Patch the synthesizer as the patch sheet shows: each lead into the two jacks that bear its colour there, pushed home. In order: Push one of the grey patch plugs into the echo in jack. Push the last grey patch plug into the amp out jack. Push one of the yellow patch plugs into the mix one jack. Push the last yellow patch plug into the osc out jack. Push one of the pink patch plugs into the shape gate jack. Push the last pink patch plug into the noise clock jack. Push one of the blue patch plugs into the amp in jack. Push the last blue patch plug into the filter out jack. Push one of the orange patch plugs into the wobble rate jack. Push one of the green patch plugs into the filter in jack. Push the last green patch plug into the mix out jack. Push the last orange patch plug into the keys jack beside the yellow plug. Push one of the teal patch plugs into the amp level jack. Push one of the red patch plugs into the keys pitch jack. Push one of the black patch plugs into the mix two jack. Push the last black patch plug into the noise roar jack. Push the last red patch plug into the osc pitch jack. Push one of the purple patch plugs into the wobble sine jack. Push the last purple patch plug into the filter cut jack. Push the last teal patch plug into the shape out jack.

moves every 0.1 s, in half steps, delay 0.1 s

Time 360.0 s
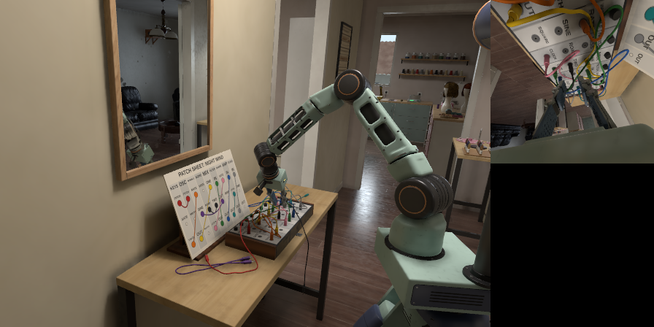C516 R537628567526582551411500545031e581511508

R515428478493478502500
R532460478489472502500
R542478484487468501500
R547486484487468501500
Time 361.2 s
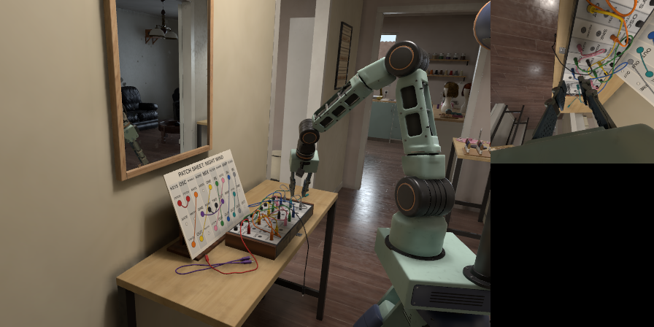C516 R554615560501590543400500502030e607494491

R514508497500496500497
R533516493500490500500
R557530492502480501500
R573542489504474501500
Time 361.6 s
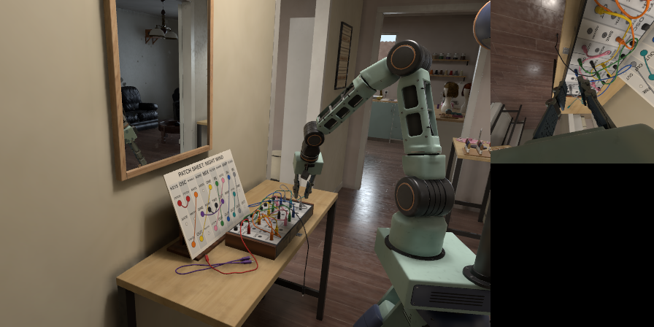C516 R560618559498590544400500495027e609493488

R566544489504476501500
R549538491503482499500
R537534493503484499500
R537536493503484499500e506504517
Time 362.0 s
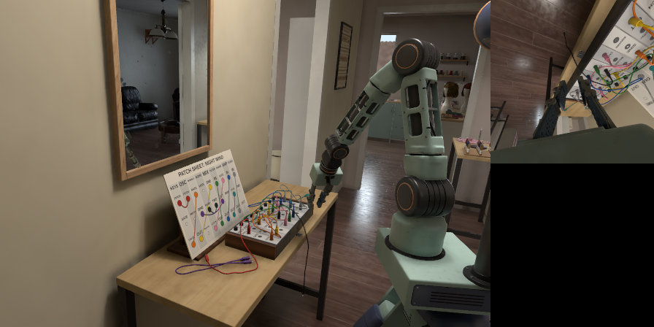C516 R572627557490589545402500479027e610493487

R534538494500486500500e518510532
R529542496500486500500e531516548
R522542498503486499500e542522557
R520542497502486501500e551526558
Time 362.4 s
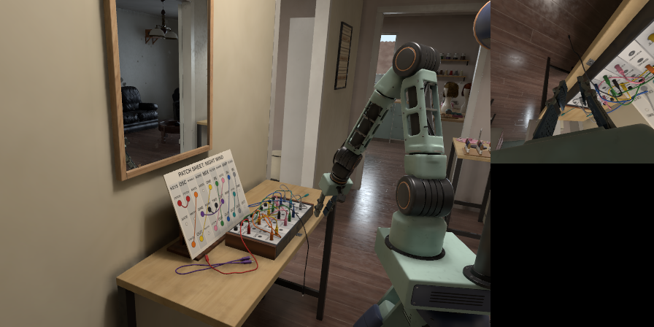C516 R579636556486588544405500469027e617496496

R522546500502484501500
R525572501504476501500
R526596504504468501500e622604622
R522608504503466503500e642636615
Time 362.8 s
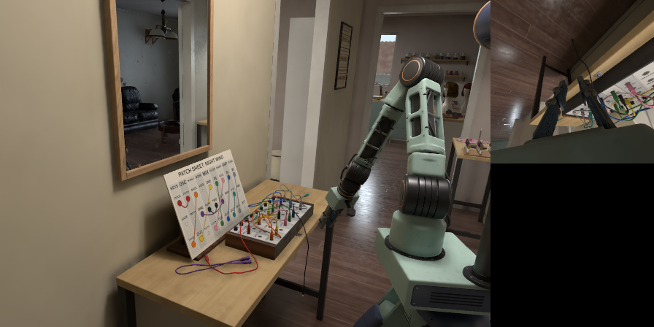C516 R584651556477588543412500453027e635510516

R518610505505466504500e642654587
R513610505505466504500e635664556
R510612506504466501500e634676526
R507612505504466501500e618676500
